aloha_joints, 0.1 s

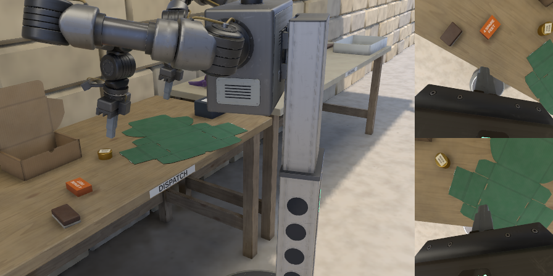R joints 115 26 -122 138 -64 -13 16, 424 -207 216, 24 0 -97, -1 -100 0, 0. L joints 106 30 -108 138 -77 -12 17, 425 203 217, 24 0 -97, 0 -100 0, 0. Torso joints 794. Base. Camera -208 1179 645, 30 -88 -37, -95 -31 -3
[1.843, 0.518, -1.884, 2.412, -1.345, -0.204, 0.292, 0.00, 2.003, 0.461, -2.134, 2.414, -1.117, -0.230, 0.287, 0.00, 0.794, 0.000, 0.000, 0.000]

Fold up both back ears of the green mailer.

[1.844, 0.520, -1.884, 2.415, -1.346, -0.206, 0.293, 0.00, 2.004, 0.458, -2.134, 2.415, -1.118, -0.230, 0.291, 0.00, 0.794, 0.000, 0.000, -0.121]
